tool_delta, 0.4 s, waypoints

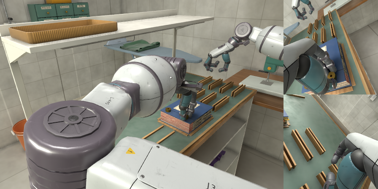R 414 393 1108, 0 100 0, -97 0 25, 14, tips 24 34 133, 26 82 135, 9 54 93. L 169 433 713, -1 100 1, -55 0 -83, 14, tips 21 -40 153, 34 -75 155, 9 -74 153. Base. Camera 519, -1 43 90, 100 2 0

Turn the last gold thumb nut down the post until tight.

R500500500500500500499t500500500i500500500m501500500 L500499501500500549486t502485496i499507498m499504498 B499500500
